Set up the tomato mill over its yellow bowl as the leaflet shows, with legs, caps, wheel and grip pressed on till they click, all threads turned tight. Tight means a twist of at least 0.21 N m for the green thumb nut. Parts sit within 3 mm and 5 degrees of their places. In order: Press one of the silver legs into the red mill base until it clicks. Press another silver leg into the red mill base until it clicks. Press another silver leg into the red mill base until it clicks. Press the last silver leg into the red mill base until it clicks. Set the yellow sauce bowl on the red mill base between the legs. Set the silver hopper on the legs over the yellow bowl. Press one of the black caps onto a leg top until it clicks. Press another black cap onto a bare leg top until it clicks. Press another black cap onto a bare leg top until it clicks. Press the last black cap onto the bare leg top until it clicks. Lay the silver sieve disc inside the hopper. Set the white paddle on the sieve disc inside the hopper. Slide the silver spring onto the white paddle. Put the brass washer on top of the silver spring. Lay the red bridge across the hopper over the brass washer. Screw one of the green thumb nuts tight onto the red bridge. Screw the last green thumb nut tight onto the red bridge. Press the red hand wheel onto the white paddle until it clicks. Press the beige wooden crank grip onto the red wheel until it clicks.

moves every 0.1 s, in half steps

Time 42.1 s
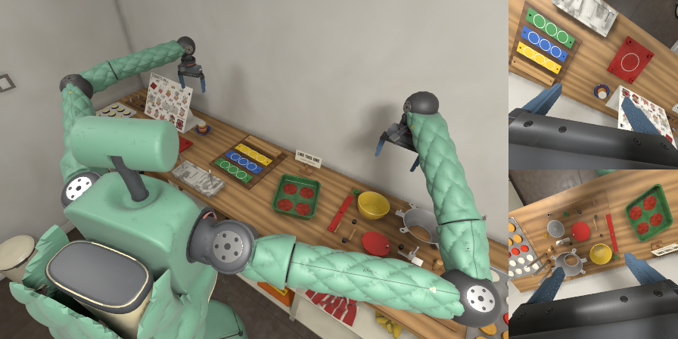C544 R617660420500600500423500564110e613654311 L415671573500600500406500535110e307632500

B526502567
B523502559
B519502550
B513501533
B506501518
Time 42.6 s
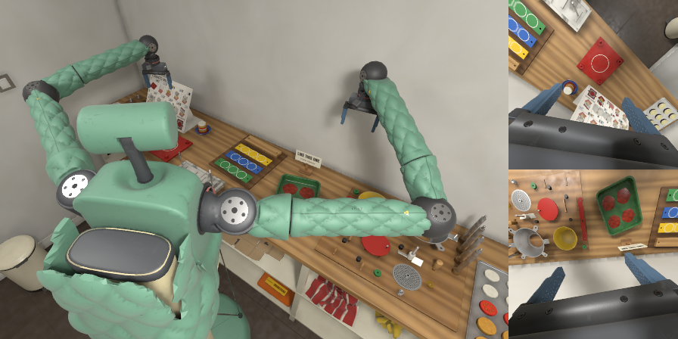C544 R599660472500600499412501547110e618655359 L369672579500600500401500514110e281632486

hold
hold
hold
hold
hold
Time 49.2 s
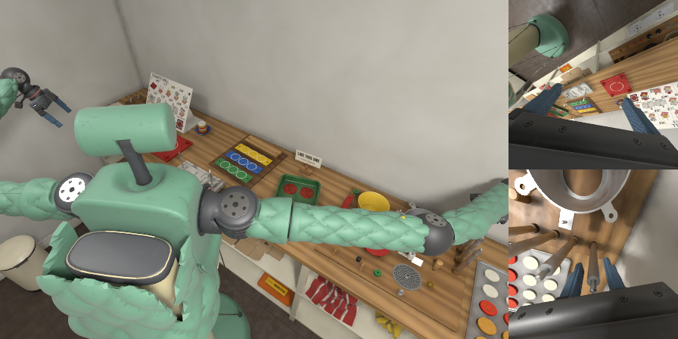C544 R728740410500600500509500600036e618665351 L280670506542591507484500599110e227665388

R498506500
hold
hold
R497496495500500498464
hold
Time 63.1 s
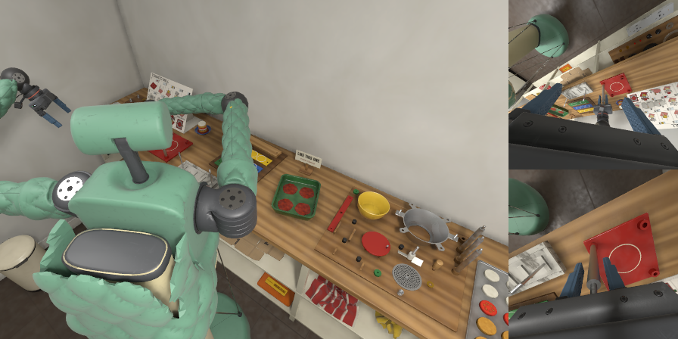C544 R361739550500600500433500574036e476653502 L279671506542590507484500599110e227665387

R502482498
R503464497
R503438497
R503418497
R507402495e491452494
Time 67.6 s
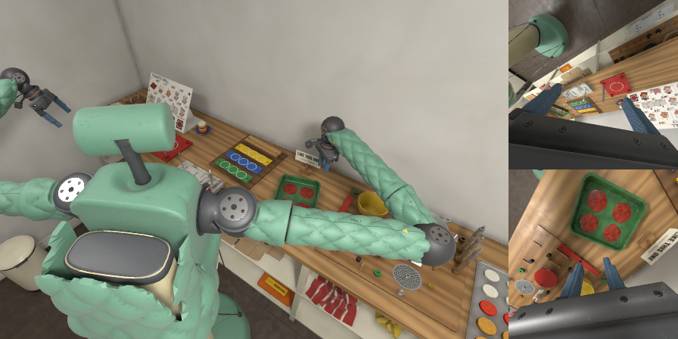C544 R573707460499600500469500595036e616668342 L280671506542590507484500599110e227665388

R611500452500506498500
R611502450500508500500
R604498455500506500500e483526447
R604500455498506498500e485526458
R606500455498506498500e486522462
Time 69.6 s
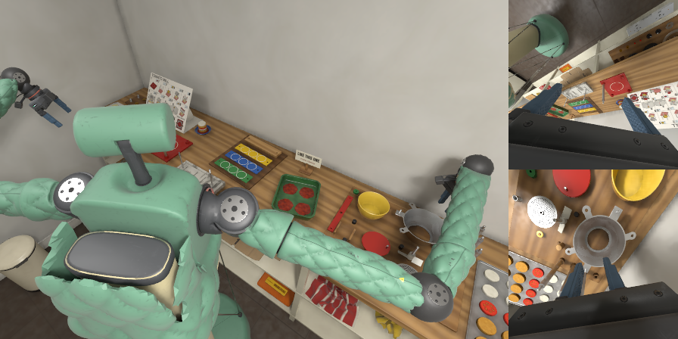C544 R685714412499600500492500600036e607681316 L280670506542591507484500599110e227665388

R603508457500506498500e517484536
R603506457500508498500e518478541
R601506458e520474547
R586504463498504498500e519474547
R570502468500504498500e517482545
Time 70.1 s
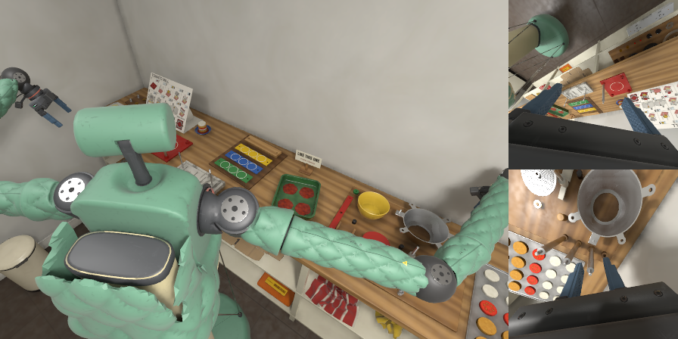C544 R710717401499600500496500600036e611676326 L280670506542591507484500599110e227665388

R547500480500504498500
R529498488
hold
R502494498
hold
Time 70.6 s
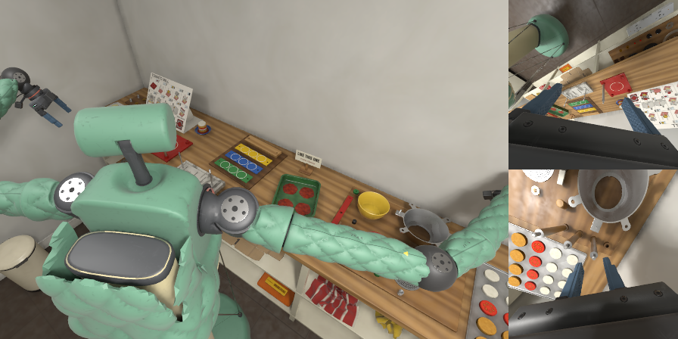C544 R719718397499600500499500600036e613673331 L280670506542591507484500599110e227665388

hold
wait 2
R496496501
R493496503
hold
hold
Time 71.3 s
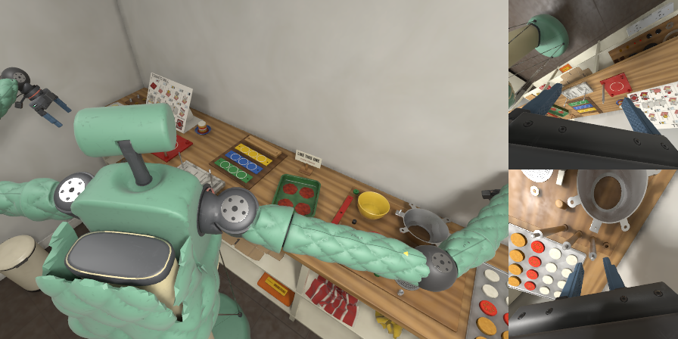C544 R719718398500600500499500600036e613673331 L280670506542591507484500599110e227665388

R498498498
R498508498
R497522497
R497538497
R498550498
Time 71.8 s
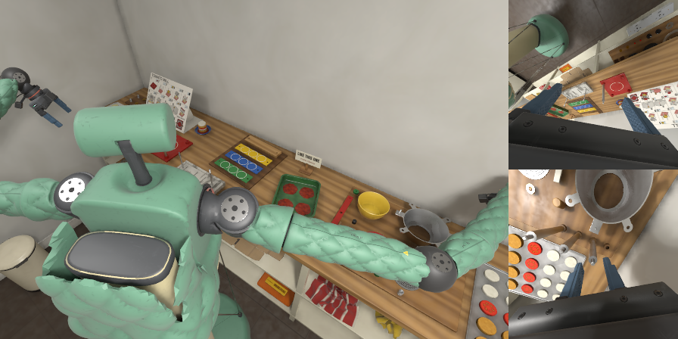C544 R719725398500600500499500600036e613674330 L280670506542591507484500599110e227665388

R498554498e499508504
R498550498
R498548498
R497544497
R496534499
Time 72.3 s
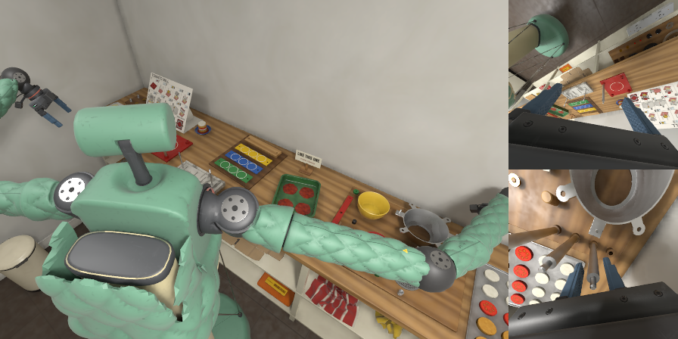C544 R719739398500600500499500600036e613675331 L280670506542591507484500599110e227665388

R498520500
R498508498
hold
hold
R497496497500500498464
hold
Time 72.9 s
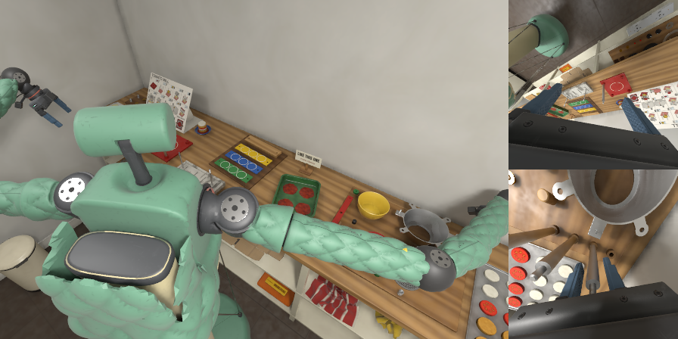C544 R719741398500600500499500600036e613675331 L280670506542591507484500599110e227665388

hold
R498494500
hold
hold
hold
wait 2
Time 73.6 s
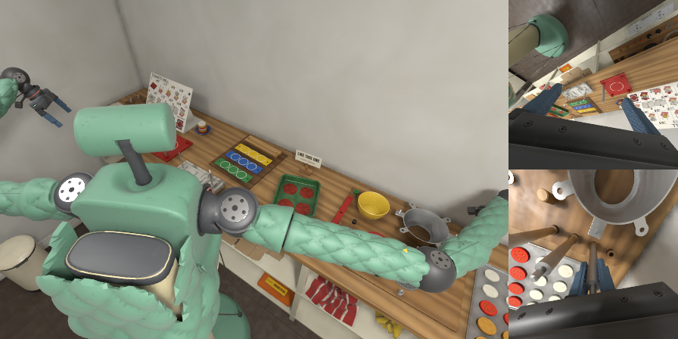C544 R719741398500600500499500600017e613675330 L280670506542591507484500599110e227665388

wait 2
R498494498
hold
R497494497
hold
R497492497
R498478500e503504507
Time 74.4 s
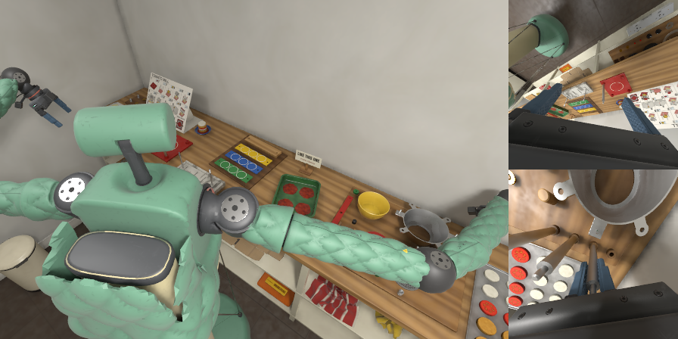C544 R719741397500600500499500600017e613675330 L280670506542591507484500599110e227665388

R498460500
R498438498
R497426497
R496430499
R496448499e504496509
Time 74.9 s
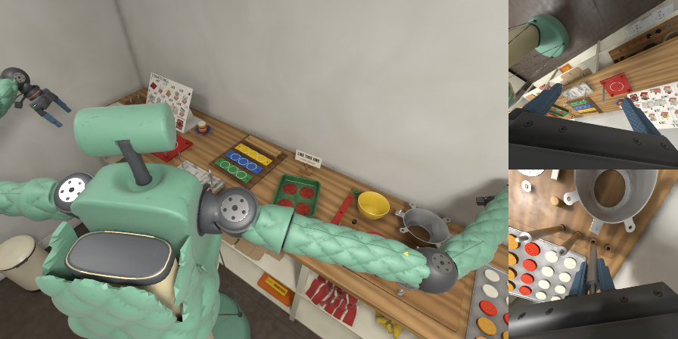C544 R719727398500600500499500600017e613674329 L280670506542591507484500599110e227665388

R498470498e506500511
hold
hold
hold
R494480501
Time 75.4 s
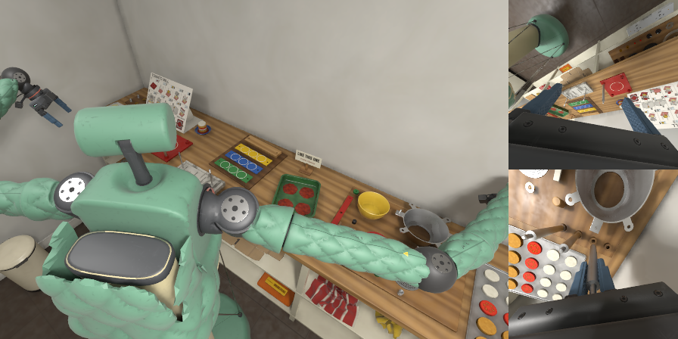C544 R719724398500600500499500600017e613674330 L280670506542591507484500599110e227665388

R489462502
R485438505500498500500
R477424509500494500500e503496505
R456424523500494500500e499504496
R433442535500494500500e494510482
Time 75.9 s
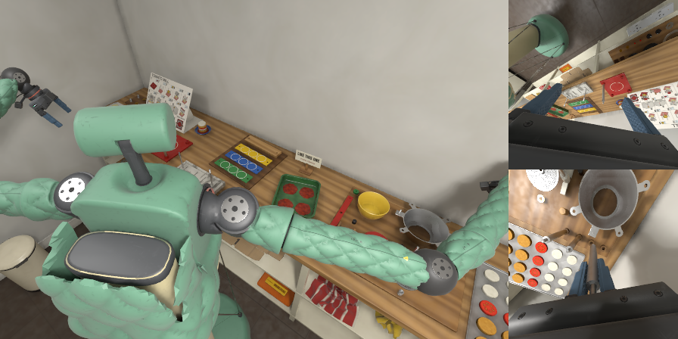C544 R712708402501600500495500600017e612674328 L280670506542591507484500599110e227665388

R413466545500494500500e491512474
R401486550500494502500e489514473
R396496553500494502500e491516477
R398498554502494502500e492514482
R396498555502494502500e493508484
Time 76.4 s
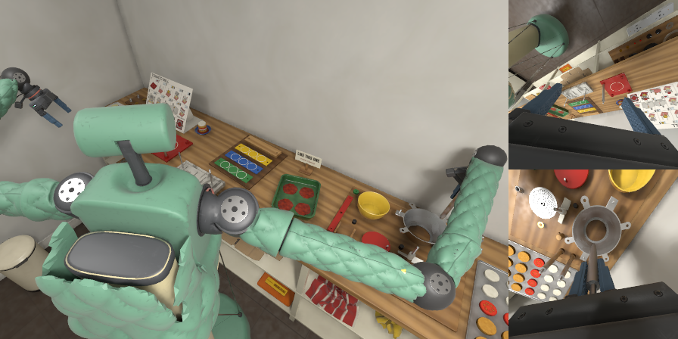C544 R690705414501600500490500600017e609678321 L280670506542591507484500599110e227665388

R398496556502494502500e496504491
R398498554500494500500e498506498
R396498555500494500500e500506502
R398500554500494502500e501502504
R396500555502494502500e504496509
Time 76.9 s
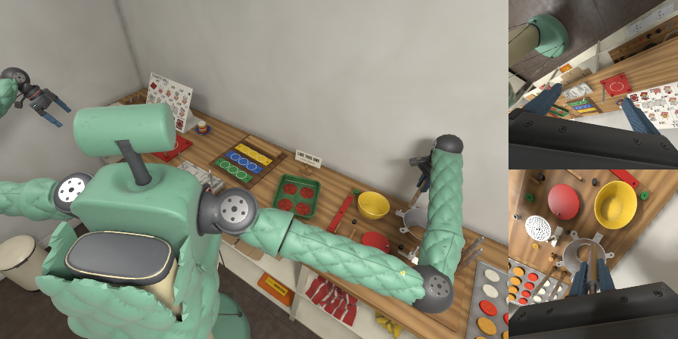C544 R660705431501600500484500599017e609680319 L280670506542591507484500599110e227665388

R398500554502494502500e505496513
R399500552500494502500e508494520
R398502554500494502500e511486525
R396502555500494500500e512486529
R398502556502494500500e513482534
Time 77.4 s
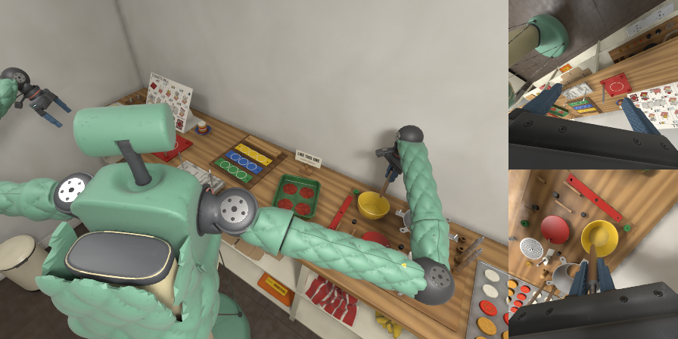C544 R634706445501600500479500598017e610678324 L280670506542591507484500599110e227665388

R400504554502494502500e514484540
R401504552500494502500
R401502552500494500500
R401502552502494500500
R398502554502494502500e516474559
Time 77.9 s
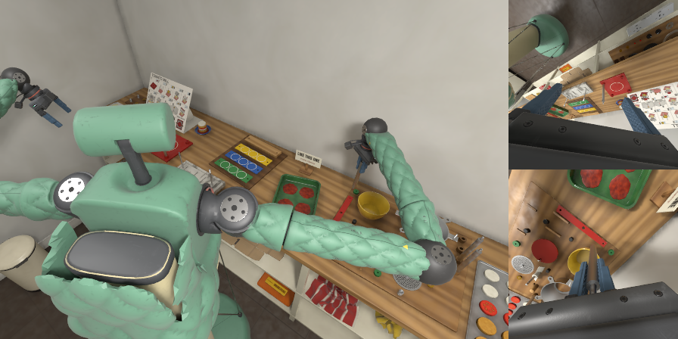C544 R610708459501600500474500597017e614672334 L280671506542591507484500599110e227665388

R400502554500494502500e517472571
R400502554500494500500
R400506554500494500500
R400500554502494500500
R401502552502494502500
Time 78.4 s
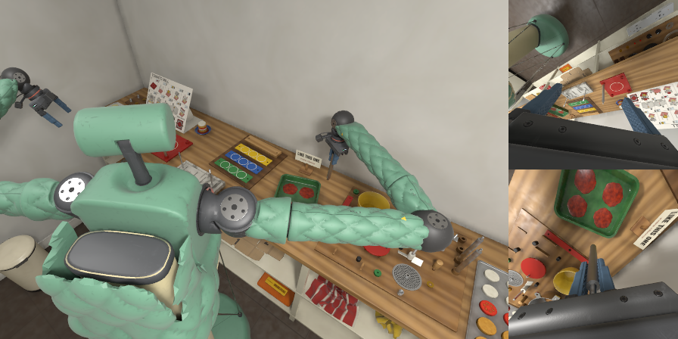C544 R581709475501600500468500595017e618664352 L280671506542591507484500599110e227665388

R403502551502494502500
R401502552500492500500e501456600
R403502553500494500500e498452604
R405500553500494500500e494452605
R403504553500494500500e489460610
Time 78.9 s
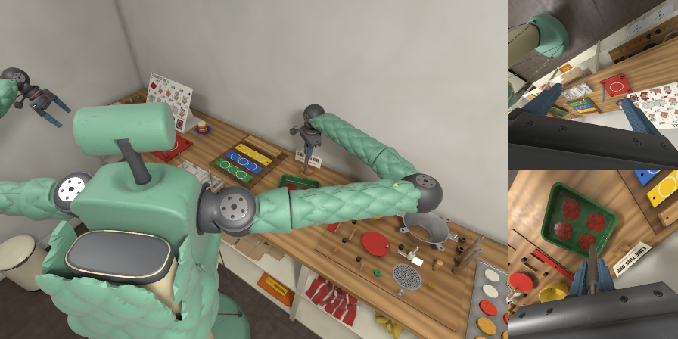C544 R555711490501600500463501593017e618653377 L280671506542591507484500599110e227665388

R401502552502494500500e482460613
R401502552502494502500e475460615
R405500551502494502500e469464614
R403502553500494500500e464466619
R403502553500494500500e458468618
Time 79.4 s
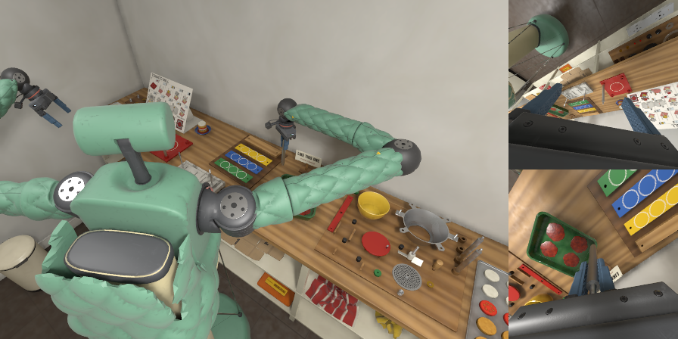C544 R529712504501600500458501591017e611643406 L279671506542590507484500599110e227665387

R403502553502494500500
R403502553502494500500
R405502551500494500500e443482611
R405502551500494502500e438480607
R403502553502492502500e432484606
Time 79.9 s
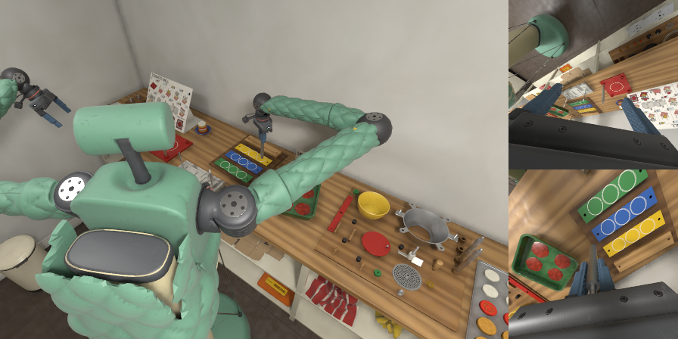C544 R502713519500600500453500588017e598637435 L279671506542590507484500599110e227665387

R405502553502494500500e429492603
R405502553502494500500e423492600
R403502551500494500500e417496599
R403502553500494500500e414498594
R403504553502494500500e411500589
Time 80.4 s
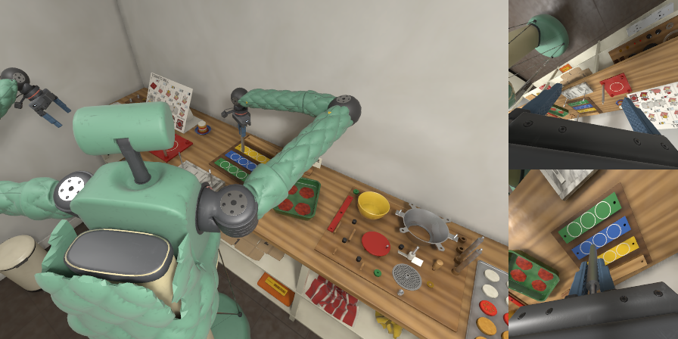C544 R476715534501600500448501585017e579634459 L279671506542590507484500599110e227665387

R403504553502494500500e410506585
R405504551502494500500e409508579
R407504552502494502500e404510575
R403506553500494502500
R405506551500494500500
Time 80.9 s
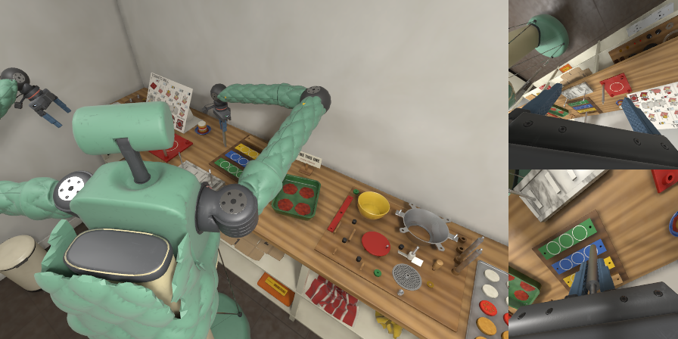C544 R449717549500600499443501582017e556635478 L279671506542591507484500599110e227665387

R403508553502494500500
R407508552502494500500
R407506552502494500500e388516554
R405504551502494500500
R405506551502494500500
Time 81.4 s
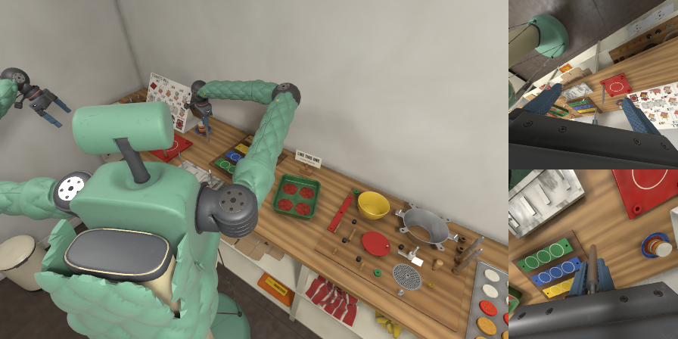C544 R423720564501600500439501579017e529638492 L279671506542590507484500599110e227666387

R405508551502494500500
R407506552502494500500
R405506553502494500500
R405508551502494500500
R409508550502494500500
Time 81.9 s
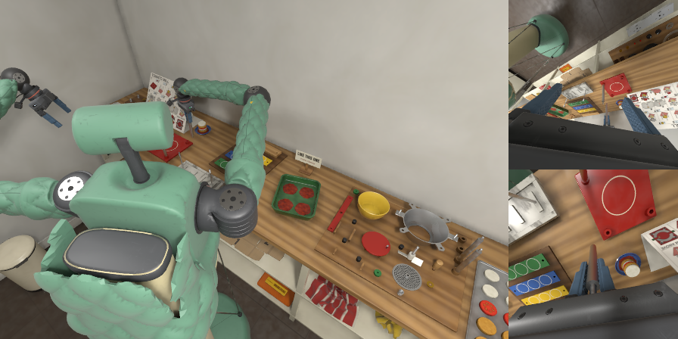C544 R399723577501600500435501576017e500646500 L279671506542591507484500599110e227666387

R426514541502494500500
R444522531
R470524518502498500500
R492520507
R502508498
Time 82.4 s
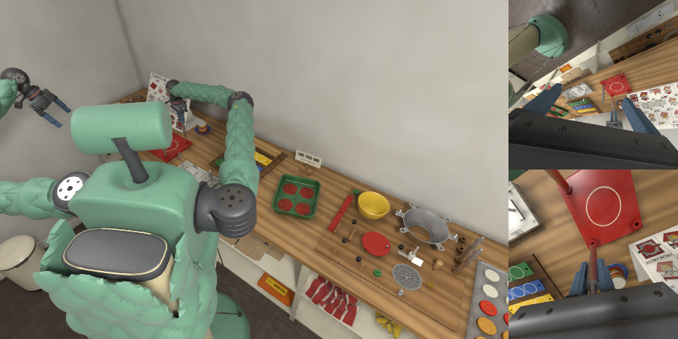C544 R386730585501600500432500574017e482652502 L280671506542590507484500599110e227666387

hold
hold
hold
hold
hold
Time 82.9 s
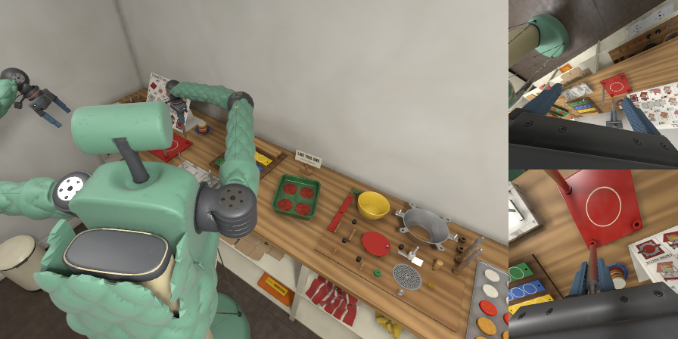C544 R386730585501600500432500574017e482653502 L279671506542590507484500599110e227666387

R505498497
R507498495
hold
hold
hold
hold
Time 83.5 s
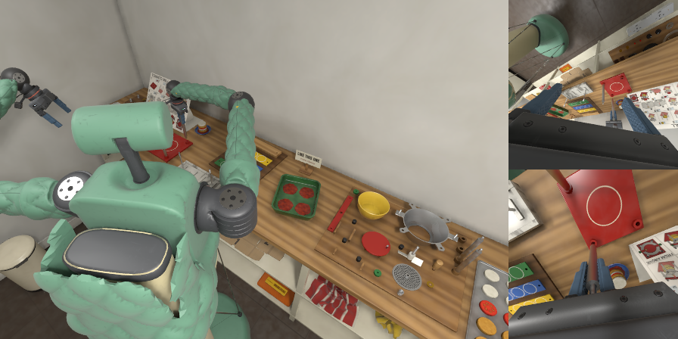C544 R387730584500600500432500574017e483653502 L280671506542590507484500599110e227666387

R503500497e473512500
R503504497e471510500
R503506497
R503508497
R503508497
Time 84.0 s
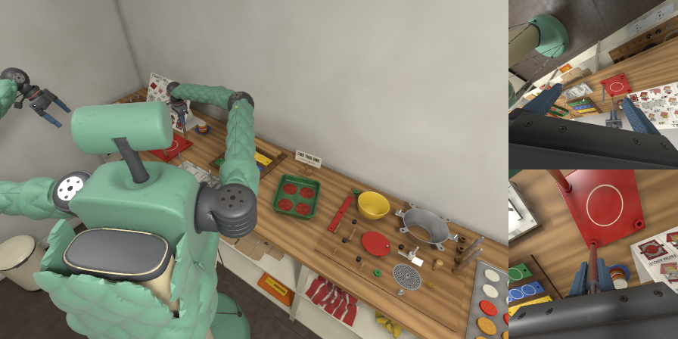C544 R387732584500600500432500574017e482653502 L279671506542590507484500599110e227665387

R503508497
R500508498
R500506498
R503506497
R503508497
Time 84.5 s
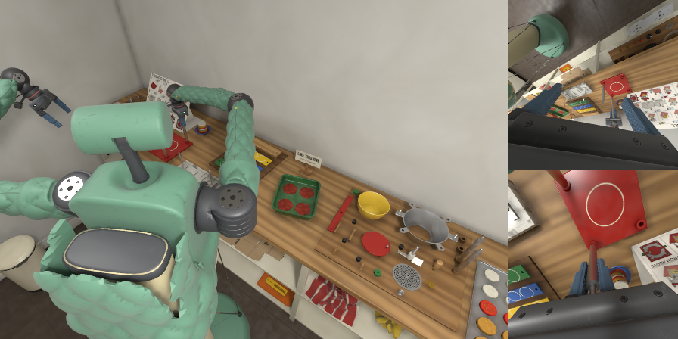C544 R387735584501600500432500574017e482654502 L279671506542590507484500599110e227665387

R503508497
R503508497
R503508497
R503508497
R500506498
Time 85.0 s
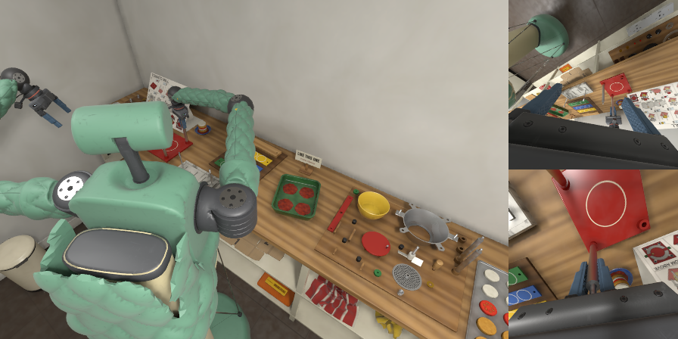C544 R387739584500600500432500574017e482656502 L279671506542590507484500599110e227665387

R502506498
R503504497
R503500497
R501496496
hold
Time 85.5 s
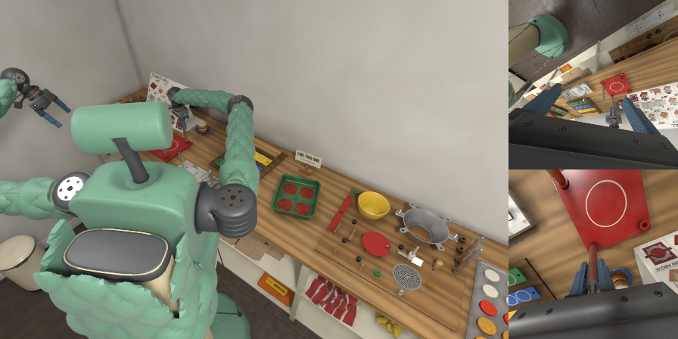C544 R386739584501600501432500574017e481657502 L280671506542590507484500599110e227665387

hold
hold
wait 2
R502502498
R502510498
R503516497
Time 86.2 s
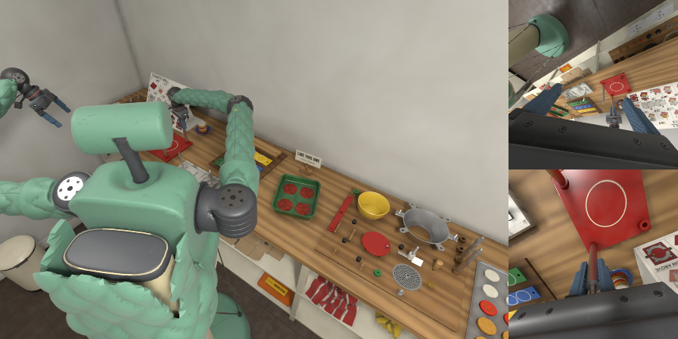C544 R386739584501600500432500574017e481657502 L280671506542590507484500599110e227665387

R503522497
hold
R501522496
hold
hold
